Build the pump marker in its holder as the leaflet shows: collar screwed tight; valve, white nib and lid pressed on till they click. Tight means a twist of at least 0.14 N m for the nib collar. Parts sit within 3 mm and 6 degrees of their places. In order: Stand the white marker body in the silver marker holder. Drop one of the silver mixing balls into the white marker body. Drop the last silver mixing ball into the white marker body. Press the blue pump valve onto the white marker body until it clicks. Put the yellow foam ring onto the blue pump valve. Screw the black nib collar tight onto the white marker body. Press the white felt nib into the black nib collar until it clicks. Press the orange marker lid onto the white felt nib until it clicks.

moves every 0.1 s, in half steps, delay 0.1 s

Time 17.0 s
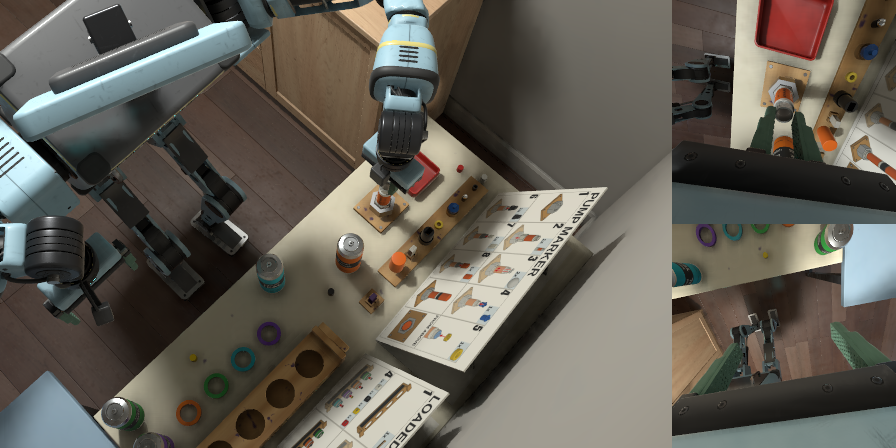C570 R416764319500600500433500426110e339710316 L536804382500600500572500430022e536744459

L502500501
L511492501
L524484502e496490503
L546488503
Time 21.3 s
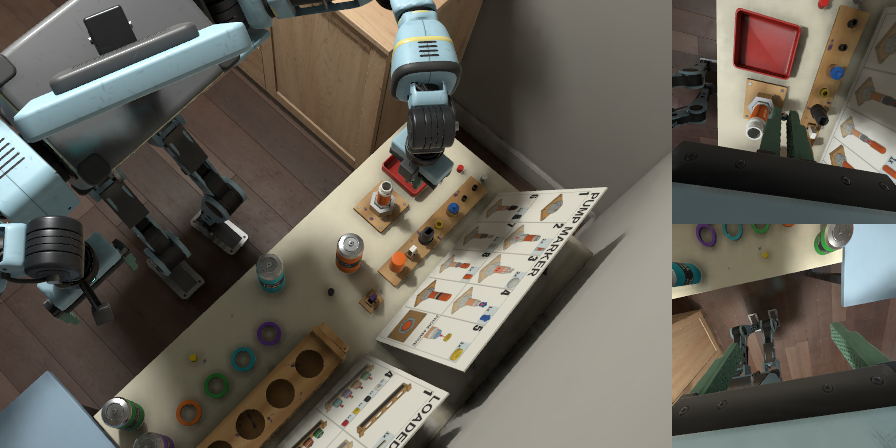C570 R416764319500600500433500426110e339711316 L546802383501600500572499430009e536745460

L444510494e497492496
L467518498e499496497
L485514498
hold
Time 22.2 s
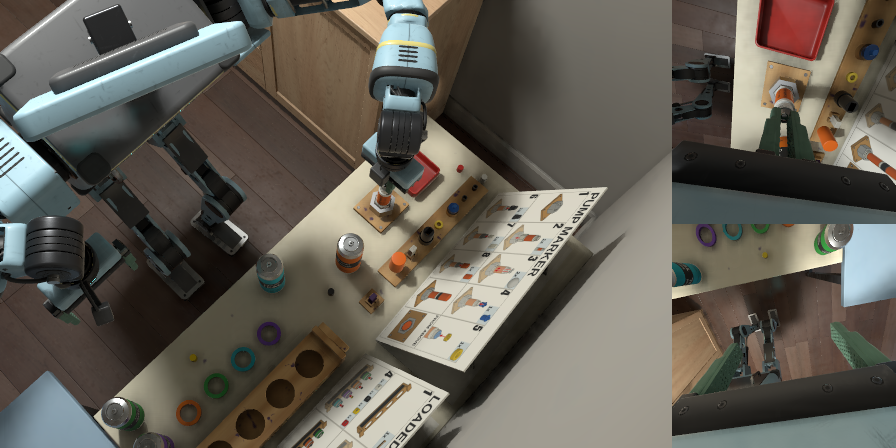C570 R416764319500600500433500426110e339711316 L536804382500600500572500430017e536743459

hold
hold
hold
hold
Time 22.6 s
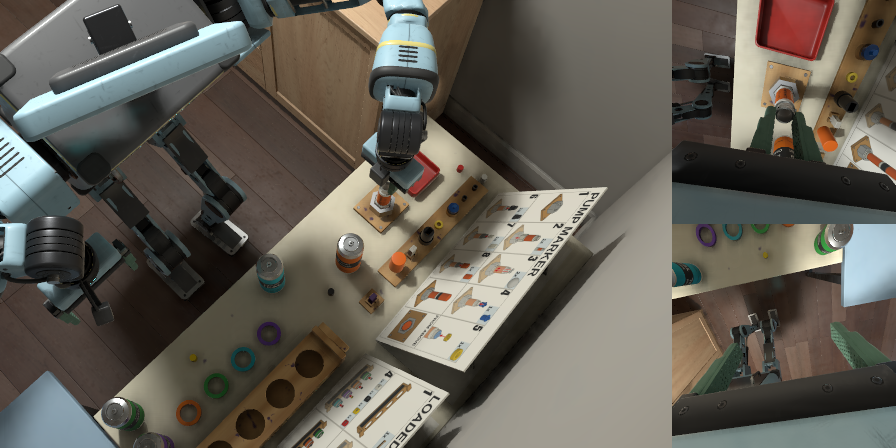C570 R416764319500600500433500426110e339711316 L536804382500600500572500430022e536743459

hold
hold
hold
hold
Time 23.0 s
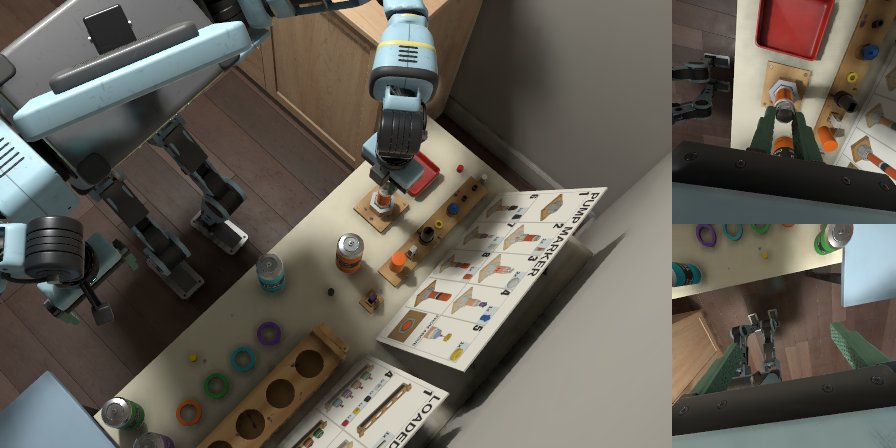C570 R416764319500600500433500426110e339711316 L536804382500600500572500430022e536743459

L512490500
L528482499
L553486495
L575500493
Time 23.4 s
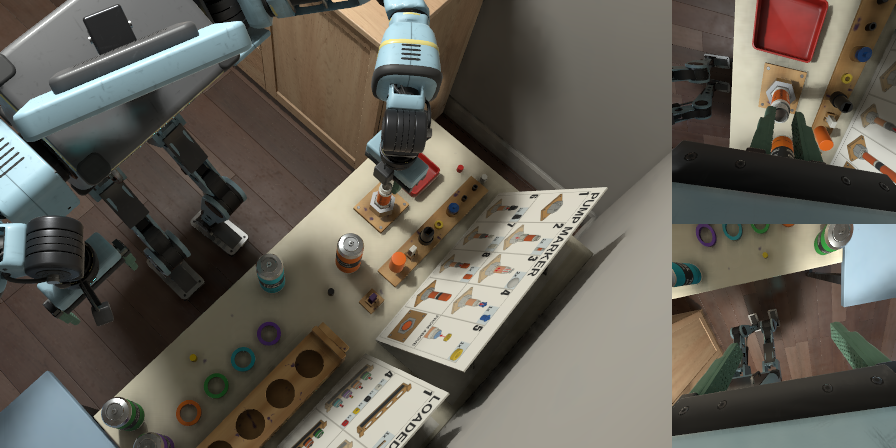C570 R416764319500600500433500426110e339711316 L538802382500600500572500430022e536743459

L591514493
L594526491
L589534492e503520470
L579538494e503520465
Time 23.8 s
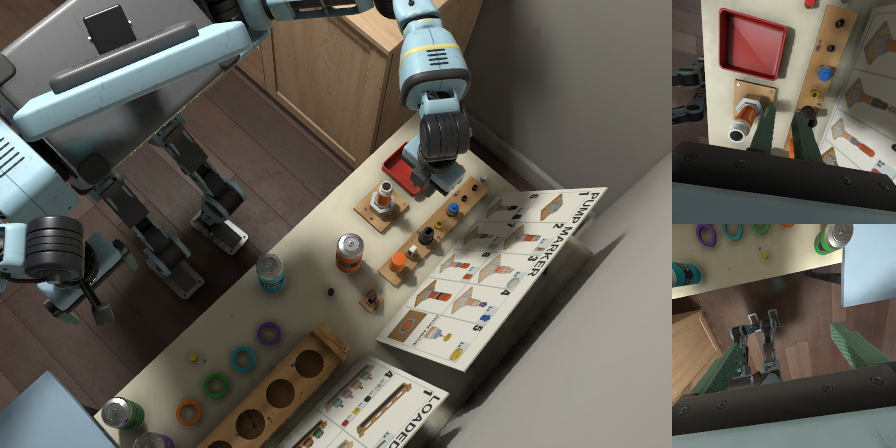C570 R416764319500600500433500426110e339711316 L556805381500600500572500430022e537747455

L563542494e504526468
L549544495e502524476
L531546497
L519538499
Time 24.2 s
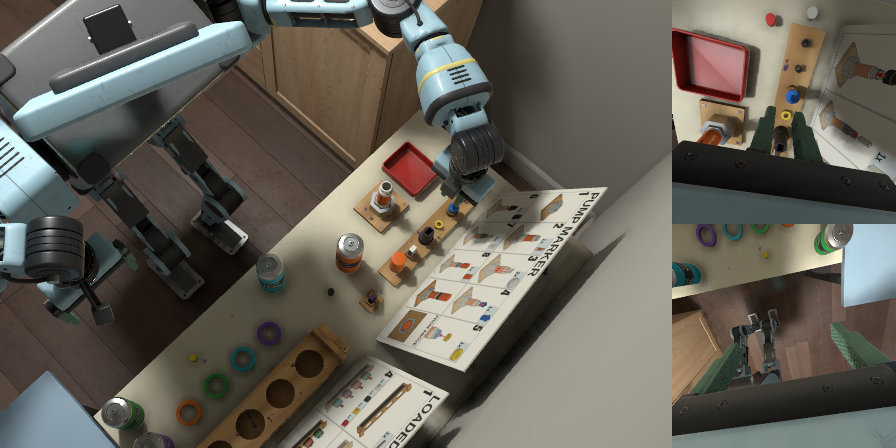C570 R416764319500600500433500426110e339711316 L570814380500600500572501430022e537752449

L508522498
hold
hold
hold
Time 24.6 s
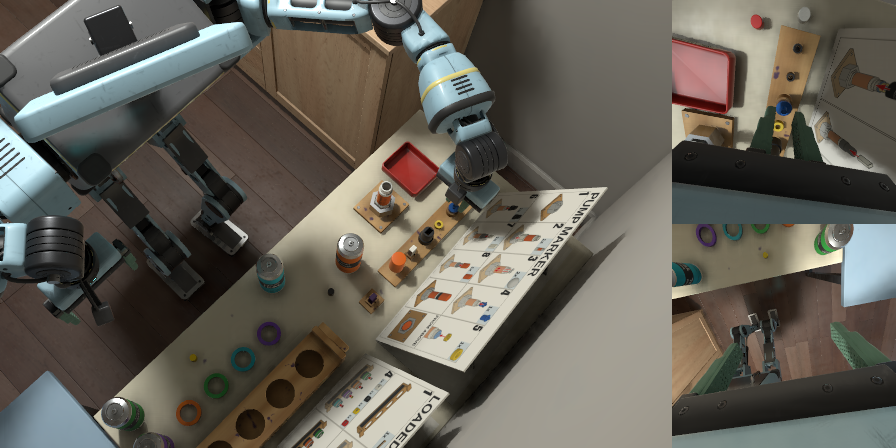C570 R416764319500600500433500426110e339711316 L573819379500600500572500430022e537755447

L500510500
L500520500
L500524500
L500520500
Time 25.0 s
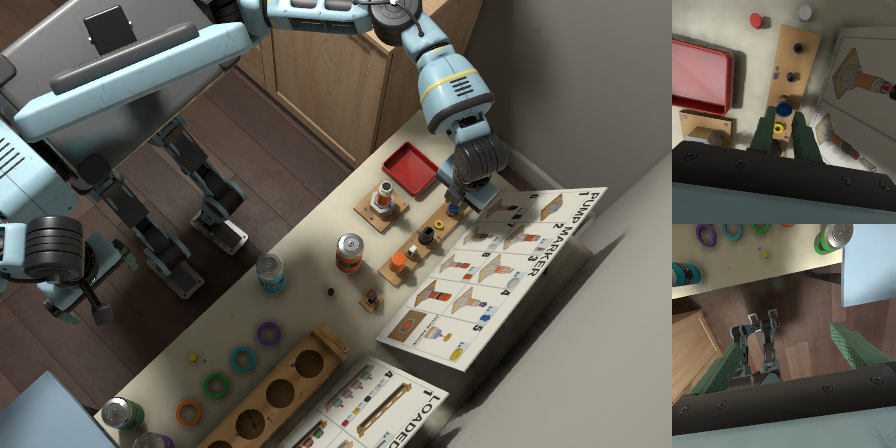C570 R416764319500600500433500426110e339711316 L573821379500600500572500430022e537755447

L498512499
hold
L500500500
L500500500500500500478
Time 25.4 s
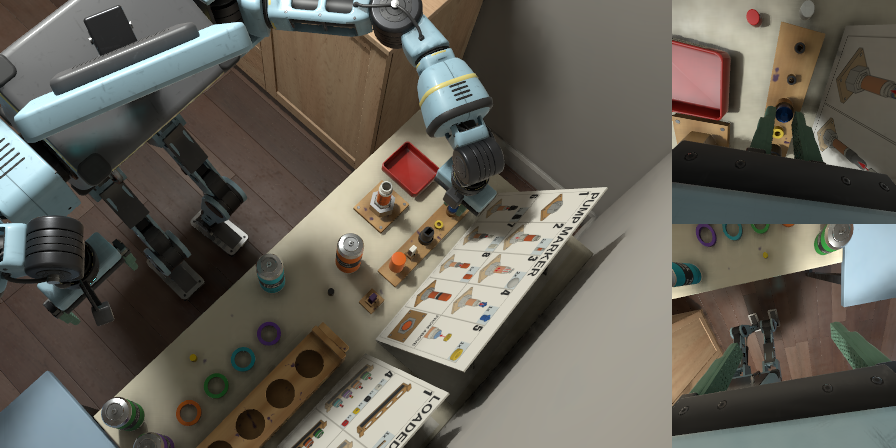C570 R416764319500600500433500426110e339711316 L573824379500600500572500430022e538757447

hold
hold
hold
hold
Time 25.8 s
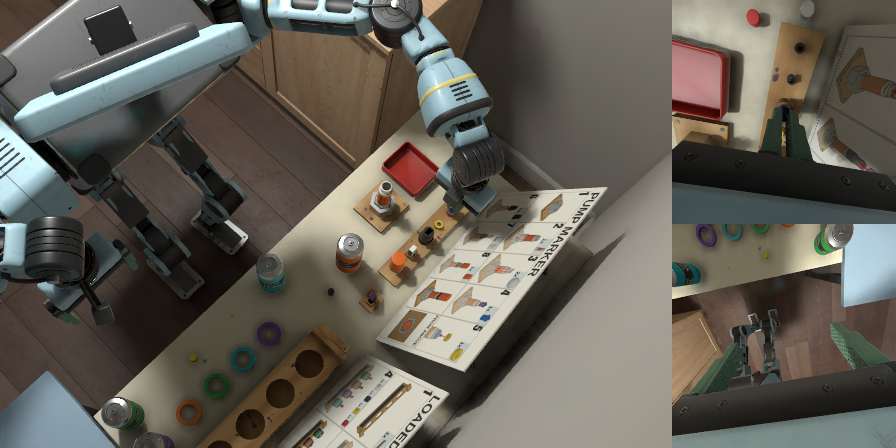C570 R416764319500600500433500426110e339711316 L573824379500600500572500430006e538757447

hold
L500478500
L500456500
L493442501
L482444504
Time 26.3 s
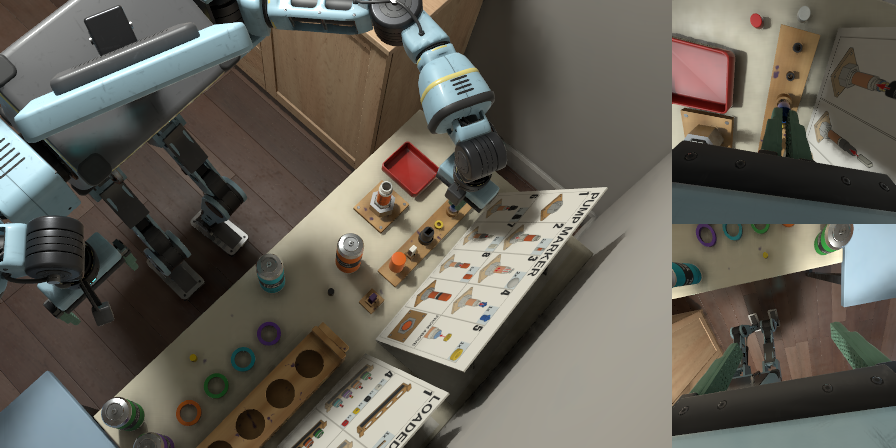C570 R416764319500600500433500426110e339711316 L573818379500600500572500430006e537755448

L469442503e495464518
L456444505e495464522
L442448505e494468527
L430454507e494470527
